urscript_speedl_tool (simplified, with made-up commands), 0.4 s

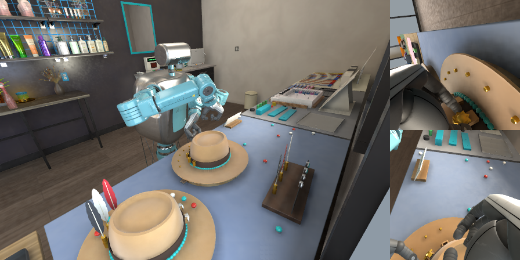R 46 326 767, -37 88 31, 90 24 38, 8, tips 18 31 106, 18 63 108, 6 43 74. L -9 443 797, 50 62 -61, 84 -15 53, 9, tips 15 -30 124, 15 -65 125, 7 -45 63. Base. Camera 1320, -3 44 90, 100 6 0

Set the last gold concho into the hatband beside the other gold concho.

right: speedl(in_tool([0.000, 0.000, 0.000, 0.00, 0.00, 0.00]), a=5)
right: rq_move(234)
right: set_thumb([0.000, 0.000, 0.000])
right: set_index([0.000, 0.000, 0.000])
right: set_middle([0.000, 0.000, 0.000])
left: speedl(in_tool([0.016, 0.006, 0.013, 0.22, -0.02, -0.25]), a=5)
left: rq_move(255)
left: set_thumb([0.000, 0.000, 0.000])
left: set_index([0.000, 0.000, 0.000])
left: set_middle([0.000, 0.000, 0.000])
set_base([0.000, 0.000, 0.000])
